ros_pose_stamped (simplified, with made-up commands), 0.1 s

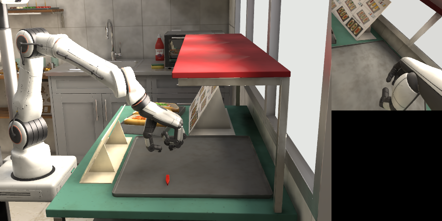R 613 -169 47, 0 1 -100, 95 31 1, 9, tips 24 44 155, 25 89 156, 9 61 106, -14 57 94, -30 56 84. Base. Camera 720 -1406 540, -8 96 -27, 100 8 -2
pose: {position: {x: 0.6132, y: -0.1690, z: 0.0471}, orientation: {x: -0.585, y: -0.811, z: -0.005, w: 0.002}}
gripper: {position: 0.0092}
thumb: {thumb_x: 0.0243, thumb_y: 0.0445, thumb_z: 0.1548}
index: {index_x: 0.0250, index_y: 0.0885, index_z: 0.1564}
middle: {middle_x: 0.0093, middle_y: 0.0615, middle_z: 0.1055}
ring: {ring_x: -0.0140, ring_y: 0.0571, ring_z: 0.0939}
little: {little_x: -0.0304, little_y: 0.0556, little_z: 0.0845}
base: {forward: 0.0000, left: 0.0000, turn_left: 0.000}

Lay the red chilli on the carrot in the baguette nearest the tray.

pose: {position: {x: 0.6208, y: -0.2208, z: 0.0433}, orientation: {x: -0.620, y: -0.785, z: -0.001, w: 0.000}}
gripper: {position: 0.0091}
thumb: {thumb_x: 0.0243, thumb_y: 0.0443, thumb_z: 0.1540}
index: {index_x: 0.0250, index_y: 0.0882, index_z: 0.1563}
middle: {middle_x: 0.0093, middle_y: 0.0616, middle_z: 0.1058}
ring: {ring_x: -0.0140, ring_y: 0.0571, ring_z: 0.0935}
little: {little_x: -0.0301, little_y: 0.0557, little_z: 0.0851}
base: {forward: 0.0000, left: 0.0000, turn_left: 0.001}
